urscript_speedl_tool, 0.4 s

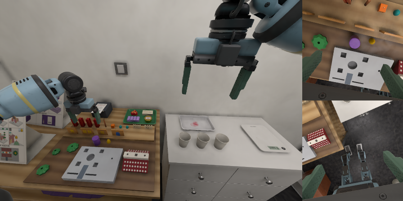R 149 138 259, 0 100 0, 98 0 -21, 110. L -320 388 415, 0 100 0, 100 0 -5, 110. Base. Camera 579, 0 54 84, 100 0 0

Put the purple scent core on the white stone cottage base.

speedl(in_tool([0.000, 0.000, 0.000, 0.00, 0.00, 0.00]), a=5) # right
rq_move(0) # right
speedl(in_tool([0.004, 0.012, 0.096, 0.00, 0.00, 0.01]), a=5) # left
rq_move(105) # left
set_base([0.000, 0.000, 0.000])
